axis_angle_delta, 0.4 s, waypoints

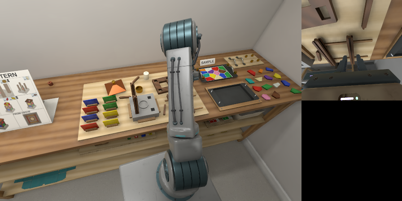R 449 -238 80, -47 3 -88, -6 -100 0, 29. Camera -4 128 682, 59 -18 -78, -29 -96 0

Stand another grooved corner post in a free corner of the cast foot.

position: -2.7 0.3 -4.8; rotation: -0.73 0.33 0.59 0.1
